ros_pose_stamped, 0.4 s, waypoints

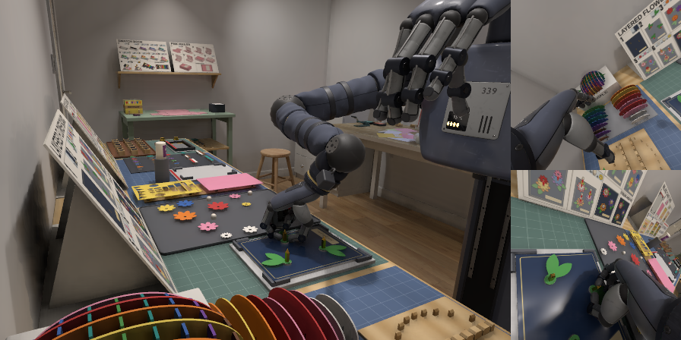R 521 -105 10, -1 0 -100, 67 -75 0, 4, tips 18 33 106, 19 59 108, 6 44 68, -10 41 61, -22 40 55. L 563 206 315, 0 0 -100, -100 0 0, 96, tips 15 12 123, 21 -106 124, 4 -106 125, -13 -107 122, -28 -104 102. Base. Camera 896 445 345, -46 -85 -26, -88 48 2
right_pose: {position: {x: 0.5209, y: -0.1046, z: 0.0104}, orientation: {x: -0.934, y: -0.357, z: 0.003, w: 0.001}}
right_gripper: {position: 0.0038}
right_thumb: {thumb_x: 0.0179, thumb_y: 0.0328, thumb_z: 0.1061}
right_index: {index_x: 0.0187, index_y: 0.0590, index_z: 0.1076}
right_middle: {middle_x: 0.0065, middle_y: 0.0442, middle_z: 0.0678}
right_ring: {ring_x: -0.0097, ring_y: 0.0409, ring_z: 0.0606}
right_little: {little_x: -0.0217, little_y: 0.0402, little_z: 0.0547}
left_pose: {position: {x: 0.5632, y: 0.2062, z: 0.3150}, orientation: {x: 0.707, y: -0.707, z: 0.000, w: 0.000}}
left_gripper: {position: 0.0960}
left_thumb: {thumb_x: 0.0150, thumb_y: 0.0120, thumb_z: 0.1231}
left_index: {index_x: 0.0211, index_y: -0.1057, index_z: 0.1242}
left_middle: {middle_x: 0.0040, middle_y: -0.1062, middle_z: 0.1253}
left_ring: {ring_x: -0.0126, ring_y: -0.1069, ring_z: 0.1215}
left_little: {little_x: -0.0282, little_y: -0.1044, little_z: 0.1022}
base: {forward: 0.0000, left: 0.0000, turn_left: 0.000}

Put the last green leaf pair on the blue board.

right_pose: {position: {x: 0.5204, y: -0.1046, z: 0.0097}, orientation: {x: -0.934, y: -0.357, z: 0.003, w: 0.001}}
right_gripper: {position: 0.0049}
right_thumb: {thumb_x: 0.0179, thumb_y: 0.0308, thumb_z: 0.1060}
right_index: {index_x: 0.0186, index_y: 0.0600, index_z: 0.1076}
right_middle: {middle_x: 0.0065, middle_y: 0.0442, middle_z: 0.0679}
right_little: {little_x: -0.0211, little_y: 0.0402, little_z: 0.0545}
left_pose: {position: {x: 0.5635, y: 0.2061, z: 0.3147}, orientation: {x: 0.707, y: -0.707, z: 0.000, w: 0.000}}
base: {forward: 0.0003, left: 0.0000, turn_left: 0.000}
